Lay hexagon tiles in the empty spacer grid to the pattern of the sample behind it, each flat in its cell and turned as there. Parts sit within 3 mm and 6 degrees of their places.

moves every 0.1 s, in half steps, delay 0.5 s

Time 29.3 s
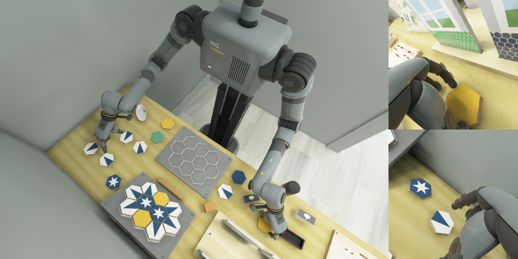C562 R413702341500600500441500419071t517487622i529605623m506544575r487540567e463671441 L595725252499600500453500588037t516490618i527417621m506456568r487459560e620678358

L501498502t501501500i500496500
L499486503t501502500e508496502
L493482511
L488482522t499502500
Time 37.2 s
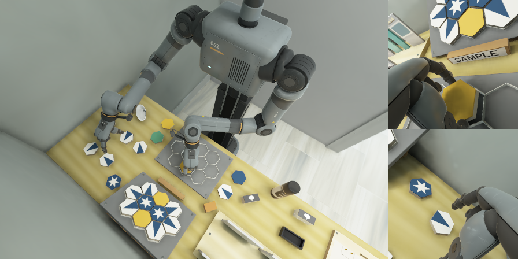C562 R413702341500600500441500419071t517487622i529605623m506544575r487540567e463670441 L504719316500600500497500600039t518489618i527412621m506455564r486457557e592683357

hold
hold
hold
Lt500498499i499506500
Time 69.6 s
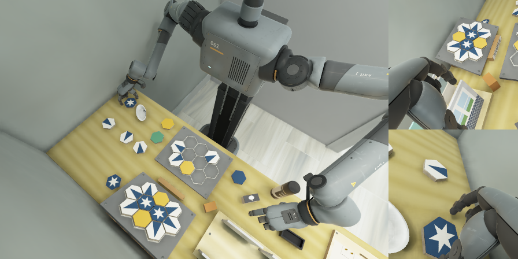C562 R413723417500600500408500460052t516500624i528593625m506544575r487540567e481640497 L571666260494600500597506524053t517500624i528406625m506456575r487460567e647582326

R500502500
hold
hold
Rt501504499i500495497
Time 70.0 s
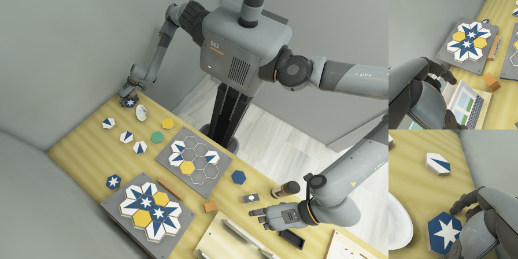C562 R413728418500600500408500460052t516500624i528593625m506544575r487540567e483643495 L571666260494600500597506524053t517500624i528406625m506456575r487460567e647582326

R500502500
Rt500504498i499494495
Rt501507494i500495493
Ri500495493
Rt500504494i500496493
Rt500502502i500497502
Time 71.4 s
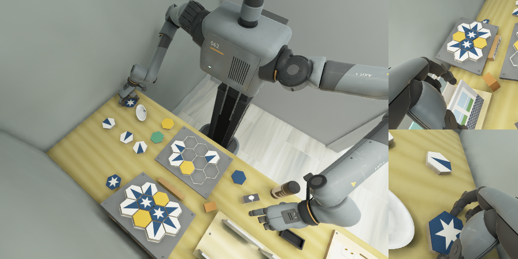C562 R413728418500600500408500460041t517506621i527584619m506544573r487540565e483644495 L571666260494600500597506524053t517500624i528406625m506456575r487460567e647582326

Rm500500497r500500497
hold
Rm500500497r500501498
hold
R500492500
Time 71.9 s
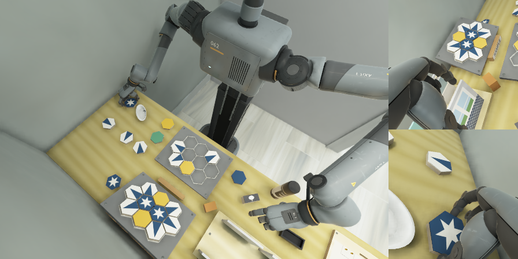C562 R413729418500600500408500460041t516506620i527583618m506544568r487540561e483644495 L571666260494600500597506524053t517500624i528406625m506456575r487460567e647582326

R500478500m500501498r500501499
R503458498
R509438492500498500500
R527432476500494500500e489456516
R551438456500488500500
R567454441500482500500
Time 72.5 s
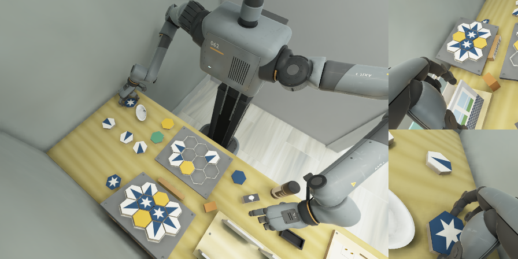C562 R413728418500600500408500460041t516506620i527583618m506544565r487541558e483644495 L571666260494600500597506524053t517500624i528406625m506456575r487460567e647582326

R578470432502480499500
R580484428502480499500e482516486
R579492427499480498500e478522481
R579498430499480498500e478530476
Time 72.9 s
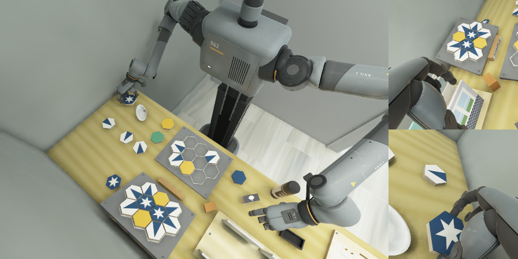C562 R416717415499600500409500458041t516506620i527583618m506545563r487542557e481637498 L571666260494600500597506524053t517500624i528406625m506456575r487460567e647582326

R580500428499478498500e478538469
R582500427500478500500e479546463
R580502428500480500500e482552457
R580504428499480498500e485556450
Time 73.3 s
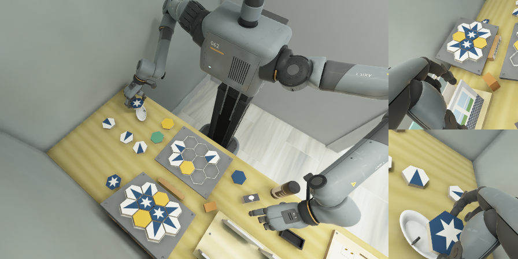C562 R432709401499600501416500446041t516506620i527583618m506545563r487542557e479637497 L571666260494600500597506524053t517500624i528406625m506456575r487460567e647582326

R581504426499478498500e489560445
R579506427499478498500e492560439
R580506428499480498500e496558434
R580508428500480500500
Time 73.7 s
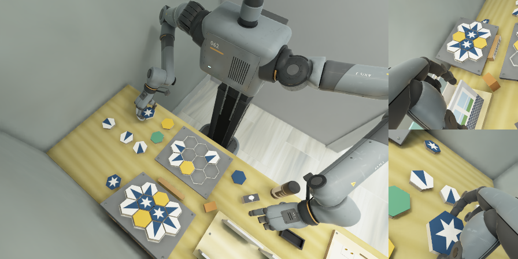C562 R449709386499600501425500434041t516506620i527583618m506545563r487542557e475645490 L571666260494600500597506524053t517500624i528406625m506456575r487460567e647582326

R580506428500480500500
R580508428499480498500
R580508428499478498500
R580508428500478500500e510536418
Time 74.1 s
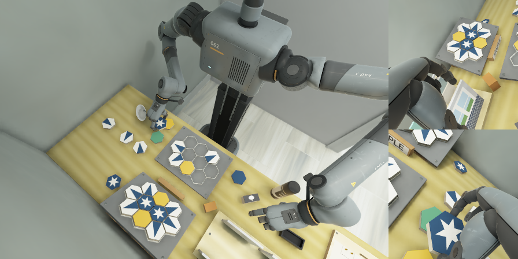C562 R466710370499600500436500423041t516506620i527583618m506545563r487542557e472658478 L571666260494600500597506524053t517500624i528406625m506456575r487460567e647582326

R580510428500480500500e511532415
R580510428499480498500
R580510428499480498500
R575510432499480498500
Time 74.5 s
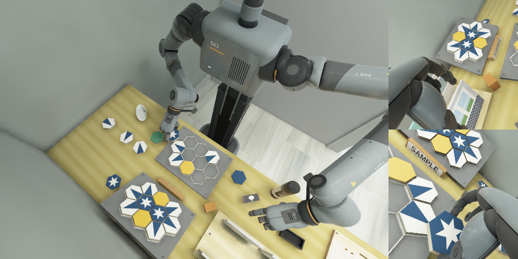C562 R483712354499600500448500415041t516506620i527583618m506545563r487542557e474670462 L571666260494600500597506524053t517500624i528406625m506456575r487460567e647582326

R568512439499482498500
R555514452499486498500
R535516469500492500500e507502462
R518514484500496500500t503510500r500501500
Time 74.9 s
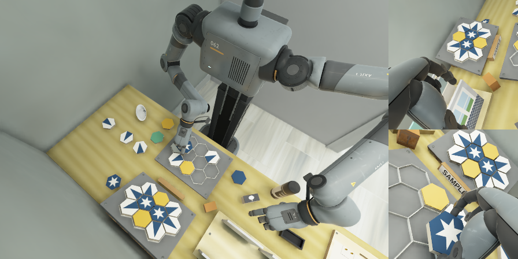C562 R501714339499600501462500408041t516506620i527583618m506545563r487542557e477678444 L571666260494600500597505524053t517500624i528406625m506456575r487460567e647582326

R506506494499498498500
hold
hold
hold
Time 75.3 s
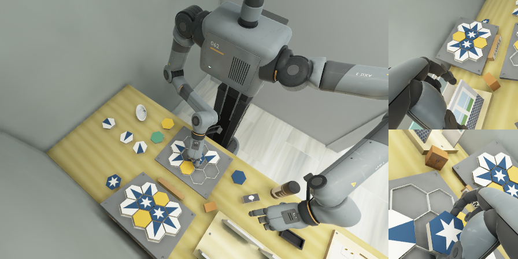C562 R516717325499600501474500403041t516506620i527583618m506545563r487542557e482680429 L571666260494600500597506524053t517500624i528406625m506456575r487460567e647582326

R498508501
R497518502
R497522502
R497520502
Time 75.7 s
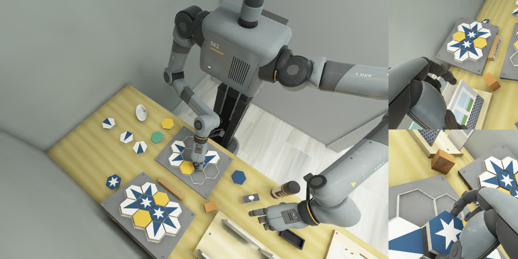C562 R518719323500600500476500403042t518506620i527583618m506545563r486543557e482680426 L571666260494600500597506524053t517500624i528406625m506456575r487460567e647582326

R498518501t500510500
R500514500
R500508500
hold
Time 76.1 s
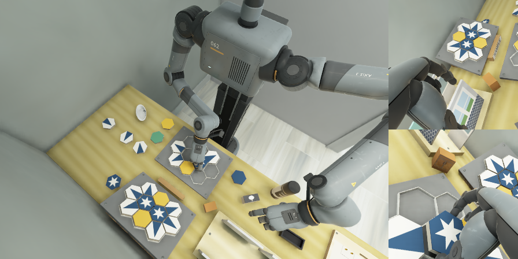C562 R518721323500600500476500403042t518506620i527583618m506545563r486543557e482680427 L571666260494600500597506524053t517500624i528406625m506456575r487460567e647582326

hold
R500500500t501505500i500496499
R500498500t500499500i500499500
R500494500t500499502i500501502
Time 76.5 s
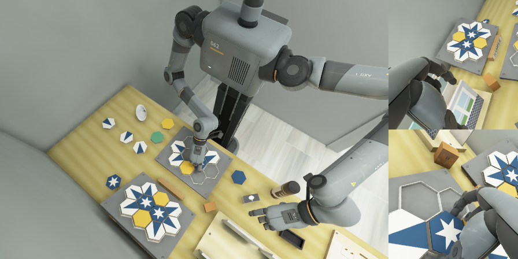C562 R517725323500600500476500403042t517506620i527583618m506545563r486543557e483681428 L571666260494600500597506524053t517500624i528406625m506456575r487460567e647582326

R498490501t500499503i500501504
R498480504t500498503i500502504
R492474510500504500500t500498502i500502504
R481474526500514500500t500497501i500505504m500499504r500499504
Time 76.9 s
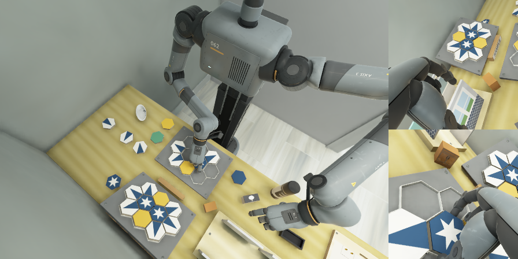C562 R517725323500600500476500403042t517506620i527584618m506545563r486543557e483681428 L571666260494600500597506524053t517500624i528406625m506456575r487460567e647582326

R468480544500522500500t500497500i500506502m500500506r500499505
R456486558500530500500m500501507r500499505
R450492567500534500500t500498500i500502500m500500506r500499505e501494566
R449496570500536500500m500500505r500499505e502492567
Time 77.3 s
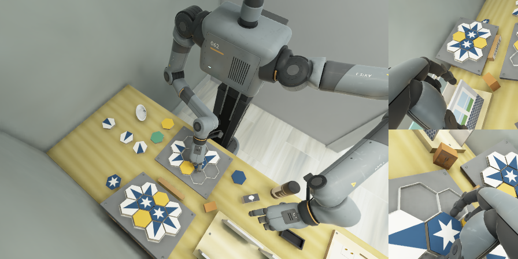C562 R517723324500600500476500403045t517504623i527586622m506545563r486543557e482681428 L571666260494600500597506524053t517500624i528406625m506456575r487460567e647582326

R446496569500536500500m500499504r500499504e508490566
R446498569501536502500e510488565
R446500569501538502500e512486564
R446500569500538500500m500500501e512484561
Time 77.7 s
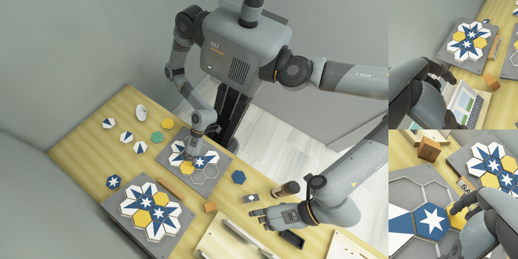C562 R511718332500600500462500408051t517500623i528592625m506545568r487542561e483681437 L571666260494600500597506524053t517500624i528406625m506456575r487460567e647582326

R448500571500536500500e514480560
R446500569501536502500e514478557
R446502569501538502500e516478551
R446504569502536499500
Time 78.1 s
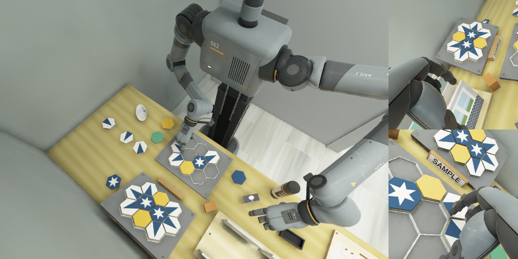C562 R499717347500600500439500421053t517499624i528593625m506544574r487541566e484678451 L571666260494600500597506524053t517500624i528406625m506456575r487460567e647582326

R448502568502536499500
R452504563501534502500
R460508553501528502500
R470512538501520502500
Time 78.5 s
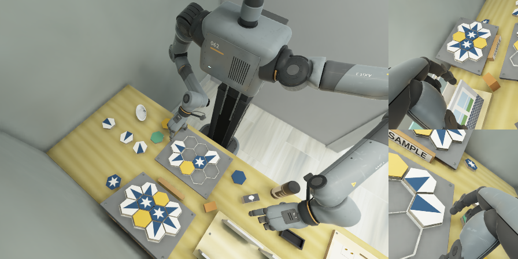C562 R488717362500600500419500441053t517499624i528593625m506544575r487540566e487674465 L571666260494600500597506524053t517500624i528406625m506456575r487460567e647582326

R481516522500512500500e500492512
R492512510500506500500e496496505
hold
R500500500
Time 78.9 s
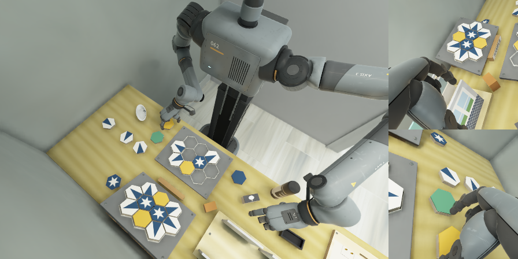C562 R477718377500600500407500464053t517499624i528593625m506544575r487540566e491669475 L571666260494600500597506524053t517500624i528406625m506456575r487460567e647582326

hold
R500502500
R500512500500502500500
R500524500500504500500
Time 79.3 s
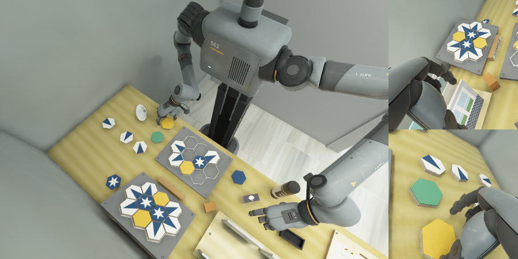C562 R472720382500600500403500474053t517499624i528593625m506544575r487540566e492667479 L571666260494600500597506524053t517500624i528406625m506456575r487460567e647582326

R500530500500504500500
R500530500
R501522502
R501514502
R500508500
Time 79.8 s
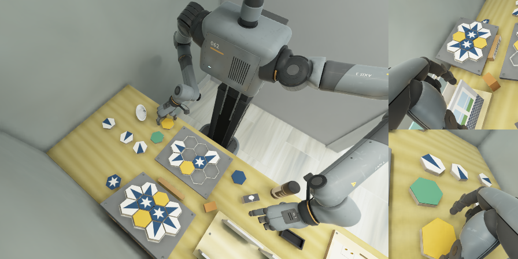C562 R472722382500600500403500475053t517499624i528593625m506544575r487540566e492667478 L571666260494600500597506524053t517500624i528406625m506456575r487460567e647582326

hold
hold
hold
Rt500505499i499495497
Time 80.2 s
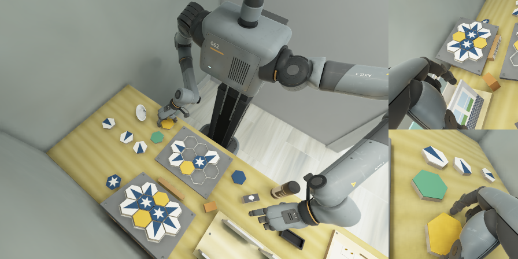C562 R472727382500600500403500477053t517499624i528593625m506544575r487540566e493668478 L571666260494600500597506524053t517500624i528406625m506456575r487460567e647582326

Rt500505498
Rt500506497i499494495
Rt501507493i500495493
Rt501506493i500495493
R500500500t500504496i500498498
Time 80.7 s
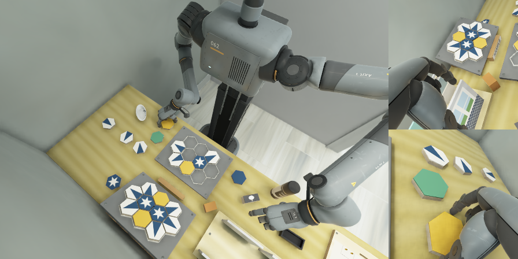C562 R472728382500600500403500477053t517499624i528593625m506544575r487540566e493668478 L571666260494600500597506524053t517500624i528406625m506456575r487460567e647582326

Rt500503503i500497503m500500499
Rt500505504i500493503m500500497r500500497
Rt500508504i499490502
Ri499491500m500500497r500500497
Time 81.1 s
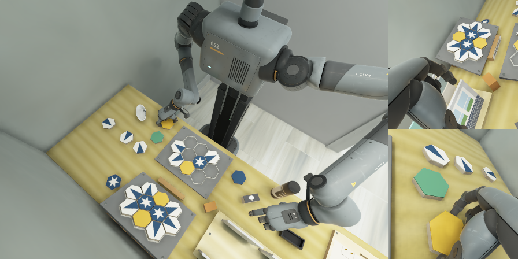C562 R472729382500600500403500477042t517506619i527585618m506544575r487540566e493668477 L571666260494600500597506524053t517500624i528406625m506456575r487460567e647582326

Rt501510499i500491498m500500497r500500497
Rm500500497r500500497
R500502500m500500497
Rm500500497r500500497
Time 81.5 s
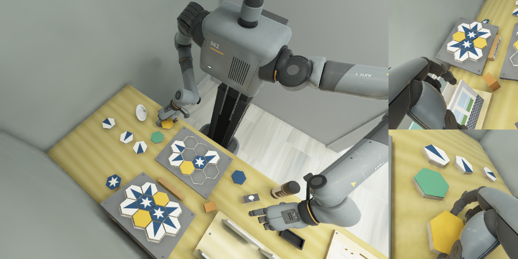C562 R472729382500600500403500477041t517507620i527585619m506544573r487541565e493668477 L571666260494600500597506524053t517500624i528406625m506456575r487460567e647582326

hold
Rt501507499m500500497r500501497
hold
hold
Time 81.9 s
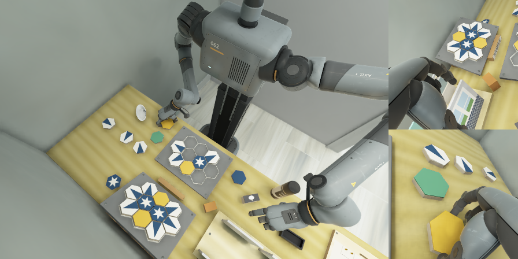C562 R472729382500600500403500477040t516508620i527585619m506544569r487541561e493668477 L571666260494600500597506524053t517500624i528406625m506456575r487460567e647582326

R501486502m500501498r500501499
R503472498
R518460487
R536456470500498500500e506520472
R557464452e514534451
